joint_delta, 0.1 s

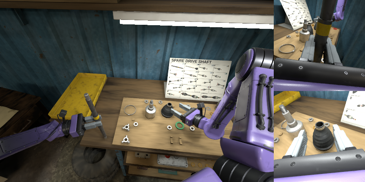R joints 130 40 -32 124 -88 92 151, 432 -425 128, 94 18 -30, 19 -98 0, 62. L joints 93 33 48 84 55 -73 64, 490 11 191, -16 -99 0, -99 16 0, 25. Torso joints 834. Base. Head -23 45. Camera 125 -33 713, 65 -28 -71, -40 -92 0

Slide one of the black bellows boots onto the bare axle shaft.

R470488556463552462524500 L500500500499500499501490 B500500500 E500500
